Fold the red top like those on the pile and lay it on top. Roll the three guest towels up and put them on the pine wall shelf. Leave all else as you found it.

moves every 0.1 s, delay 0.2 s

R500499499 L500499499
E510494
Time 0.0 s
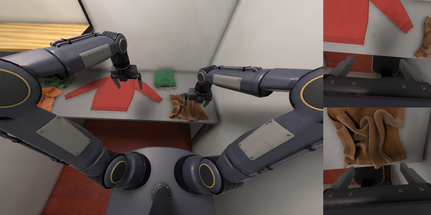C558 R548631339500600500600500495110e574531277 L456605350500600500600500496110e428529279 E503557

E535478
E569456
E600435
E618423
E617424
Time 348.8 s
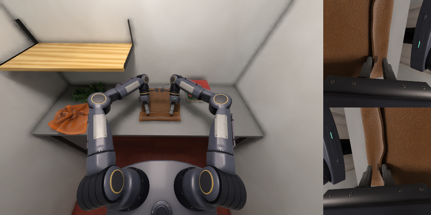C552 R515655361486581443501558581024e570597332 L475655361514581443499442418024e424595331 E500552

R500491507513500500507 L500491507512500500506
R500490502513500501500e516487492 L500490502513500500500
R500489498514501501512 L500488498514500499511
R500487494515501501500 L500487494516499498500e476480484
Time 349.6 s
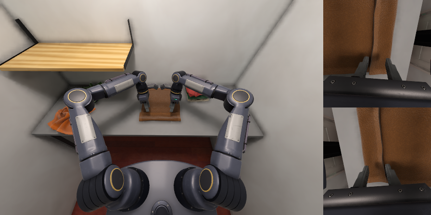C552 R515646361483597480501520598043e584582323 L475646361516597480499480402041e411579320 E500552

R499498488517501503503 L501498489517500497505
R499500487516500503500 L500500488516500497500
R499502487516500503500e517488482 L501502486516500497500
R499504485517500503500e516489482 L500504484517500496500
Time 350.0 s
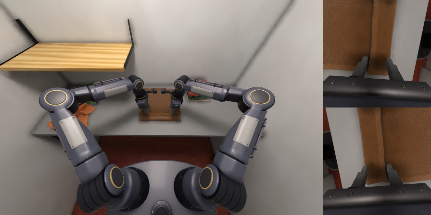C552 R515646357480598501501499600046e592574315 L475646358520598500499500400046e403571311 E500552

R500504484515499504500e514489482 L501505484515500496500
R500503489510499503500 L500503489510500497500
R500501496504500501503 L500501496504500499503
L500500500
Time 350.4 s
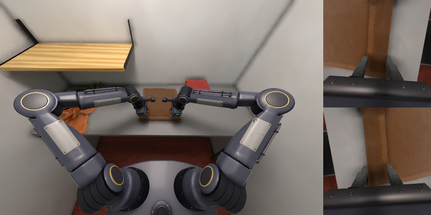C552 R514647352476595521501479598046e597569309 L476647352524595521499521402046e398565303 E500552

hold
hold
hold
hold
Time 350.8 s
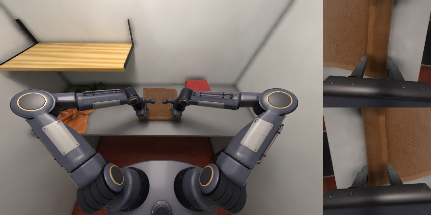C552 R514647352476595521501479598049e597569309 L476648352524595520499521402049e398565303 E500552

hold
R500508497500500496494 L500507497500500504494e505503507
R501516494500501493489 L500515495500499507489
R500519494500502492500 L501519494500498508500
R501517494500502493484 L501518495500498507484
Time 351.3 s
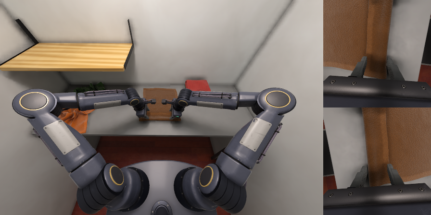C552 R515651351481596521501479598048e594569310 L476651352520596520499521402049e400565305 E500552

R500515496500501494500 L501515496500499506500
R500513497500501496500 L500513497500499504500
R500511498 L500511498
R501510498 L500510499
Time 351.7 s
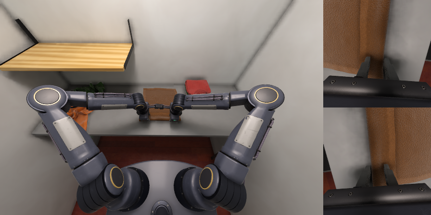C552 R515657350489597521501479598032e589569314 L476657350511597520499521402033e405566309 E500552

R500507499 L500507499
R500505500500500500495 L500505499500500500495
R500502500497500500500 L500502500498500500500
R500500500494500500491 L500500501495500500490
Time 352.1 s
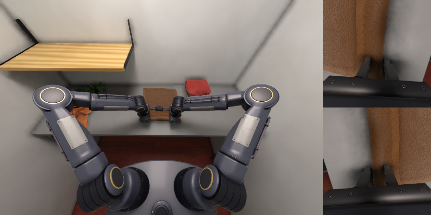C552 R515661349490597521501479598032e589571316 L476661350511597520499520402033e406567311 E500552

R500499501491500500500e501514507 L500500501490500500500
R500499502488500500486 L500499501487500501490
R501499502485500500500 L500499502485500500500
R500499502484500500494 L500499502484500500496
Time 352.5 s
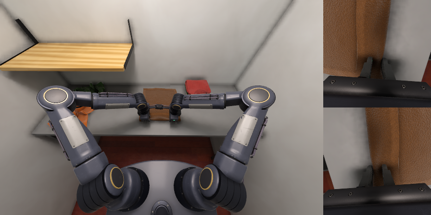C552 R515661350490599509501491600018e589575318 L476661351510599509499509400017e406571313 E500552

R500499502485499500500 L500499502485500500500e504520513
R500499502488499500494 L501499502488500500494
R500499502491500500494 L500499502491500500494
R500500501494500500500 L500499501494500500500
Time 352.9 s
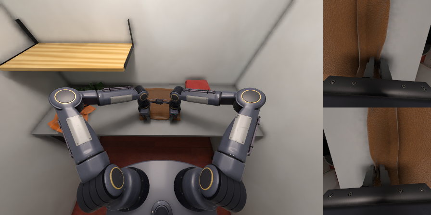C552 R515660351489599489501512599006e587581321 L476660352511599488499488401007e408577318 E500552

R500500500497500500500
L500500500499500501500
R500500500500500500490
R501500499 L500500499
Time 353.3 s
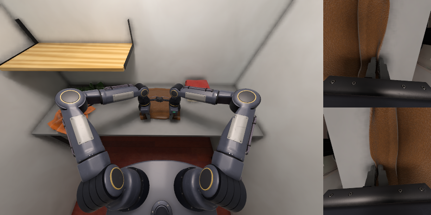C552 R515660352489598483500518598005e586582323 L476660352511598483499483402006e409579319 E500552

R501499493 L500499494500500500500
R501497486499501500500 L500497486499500500500
R501495477497501500500 L501494476497500500500
R502492470496500500500 L501492469496500500500
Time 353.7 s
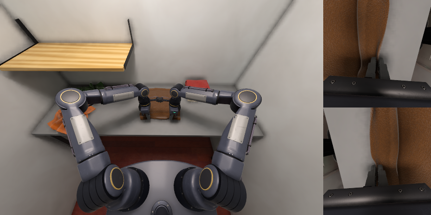C552 R515659348489598482501519598004e587581322 L476659349510598481499481402006e408578319 E500552

R502491465495500500500e508494493 L502491465495500500500
R502491466494500500500e508496494 L502491466494500500500
R501493473493500500500e504499497 L502493473493500500500
R501494480492500500500e503502499 L501495480493500500500
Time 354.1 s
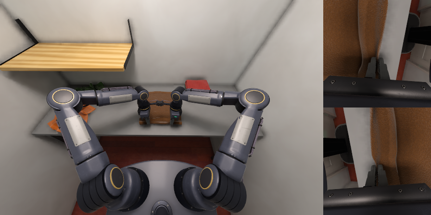C552 R516656335489596475501525597004e590579319 L477656336510596474499474403006e406574316 E500552

R501497489491500500500 L500497489492500500500
R500499497491500500500 L500498496491500500500
R500500502490500500500 L500500502489500499500
R500500504488500501500 L500500505488500499500e505520513
